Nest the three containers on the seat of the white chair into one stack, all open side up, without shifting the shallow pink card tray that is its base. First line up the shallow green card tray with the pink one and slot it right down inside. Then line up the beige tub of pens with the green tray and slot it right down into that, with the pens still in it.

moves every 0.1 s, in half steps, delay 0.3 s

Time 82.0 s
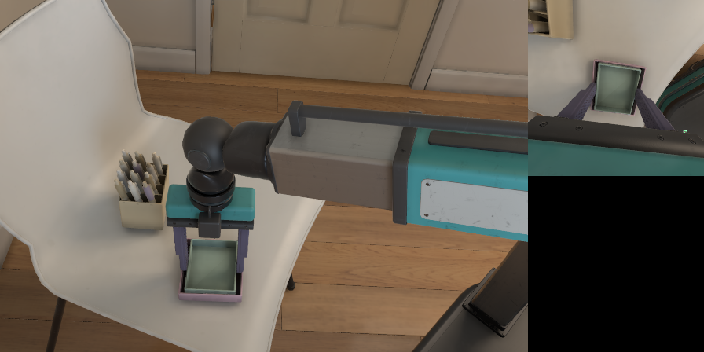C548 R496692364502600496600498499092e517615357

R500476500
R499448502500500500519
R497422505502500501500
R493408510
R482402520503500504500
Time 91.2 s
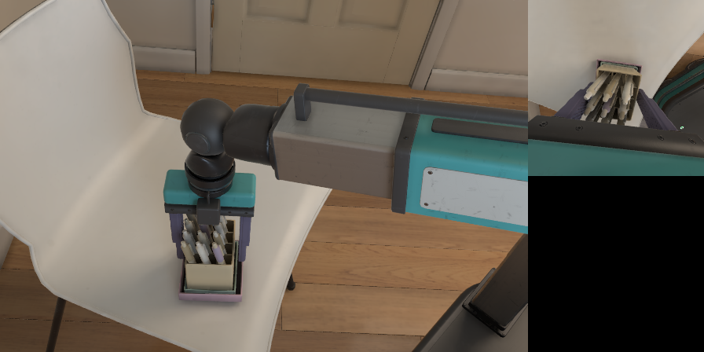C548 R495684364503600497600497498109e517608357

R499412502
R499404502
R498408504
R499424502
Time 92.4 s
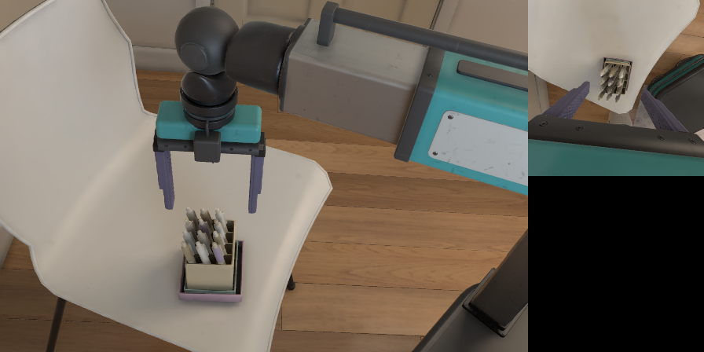C548 R495653365503600497600497498111e517582358

hold
hold
hold
hold
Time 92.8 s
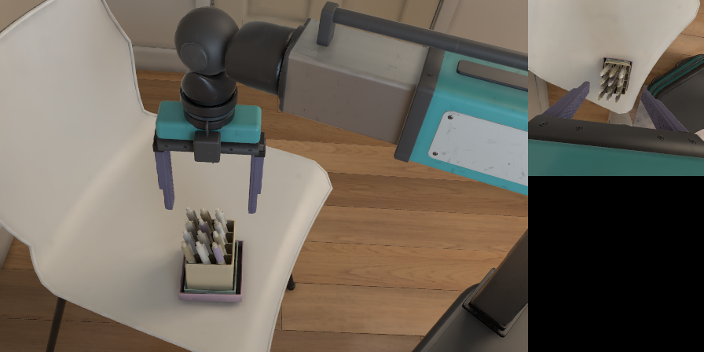C548 R495653365503600497600497498111e517582358

done
